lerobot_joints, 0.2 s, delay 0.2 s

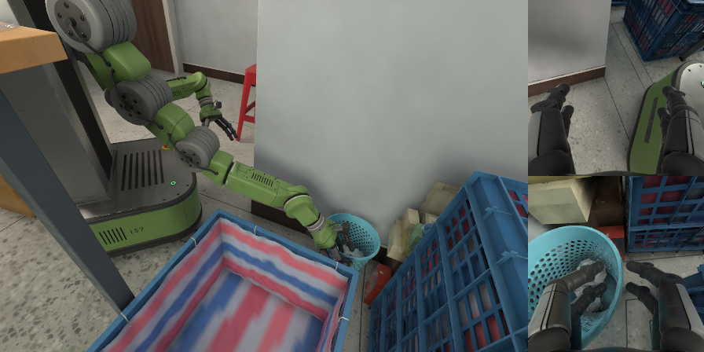R joints 34 21 12 40 2 -33 114, 607 -565 193, 56 -44 -71, -68 -73 -9, 30, tips 18 -24 145, 18 22 145, -18 22 145, -18 -22 145. L joints 3 -39 41 97 79 -109 61, 357 37 304, 14 -68 -72, -92 -36 16, 126, tips 18 74 147, 18 -74 147, -18 -74 147, -18 74 147. Torso joints 186. Camera 187 -857 856, 31 71 -64, 93 -36 5
{"right_j1.pos": 33.6, "right_j2.pos": 21.2, "right_j3.pos": 11.7, "right_j4.pos": 40.3, "right_j5.pos": 1.8, "right_j6.pos": -32.9, "right_j7.pos": 114.5, "right_grip.pos": 24, "right_thumb_x.pos": 18.4, "right_thumb_y.pos": -24.1, "right_thumb_z.pos": 145.4, "right_index_x.pos": 18.4, "right_index_y.pos": 22.1, "right_index_z.pos": 145.5, "right_middle_x.pos": -18.4, "right_middle_y.pos": 22.1, "right_middle_z.pos": 145.5, "right_ring_x.pos": -18.4, "right_ring_y.pos": -22.1, "right_ring_z.pos": 145.5, "left_j1.pos": 2.7, "left_j2.pos": -39.4, "left_j3.pos": 41.1, "left_j4.pos": 96.8, "left_j5.pos": 78.7, "left_j6.pos": -109.4, "left_j7.pos": 61.1, "left_grip.pos": 100, "left_thumb_x.pos": 18.4, "left_thumb_y.pos": 74.0, "left_thumb_z.pos": 146.6, "left_index_x.pos": 18.4, "left_index_y.pos": -74.1, "left_index_z.pos": 146.5, "left_middle_x.pos": -18.4, "left_middle_y.pos": -74.1, "left_middle_z.pos": 146.5, "left_ring_x.pos": -18.4, "left_ring_y.pos": 74.1, "left_ring_z.pos": 146.5, "t1.pos": 186.2}

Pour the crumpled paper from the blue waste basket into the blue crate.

{"right_j1.pos": 33.8, "right_j2.pos": 26.3, "right_j3.pos": 7.6, "right_j4.pos": 35.1, "right_j5.pos": -0.3, "right_j6.pos": -28.0, "right_j7.pos": 114.0, "right_grip.pos": 24, "right_thumb_x.pos": 18.4, "right_thumb_y.pos": -23.3, "right_thumb_z.pos": 147.0, "right_index_x.pos": 18.4, "right_index_y.pos": 22.9, "right_index_z.pos": 146.6, "right_middle_x.pos": -18.4, "right_middle_y.pos": 22.9, "right_middle_z.pos": 146.6, "right_ring_x.pos": -18.4, "right_ring_y.pos": -22.9, "right_ring_z.pos": 146.6, "left_j1.pos": 2.7, "left_j2.pos": -39.4, "left_j3.pos": 41.1, "left_j4.pos": 96.8, "left_j5.pos": 78.7, "left_j6.pos": -109.4, "left_j7.pos": 61.0, "left_grip.pos": 100, "left_thumb_x.pos": 18.4, "left_thumb_y.pos": 74.0, "left_thumb_z.pos": 146.6, "left_index_x.pos": 18.4, "left_index_y.pos": -74.1, "left_index_z.pos": 146.5, "left_middle_x.pos": -18.4, "left_middle_y.pos": -74.1, "left_middle_z.pos": 146.5, "left_ring_x.pos": -18.4, "left_ring_y.pos": 74.1, "left_ring_z.pos": 146.5, "t1.pos": 186.2}
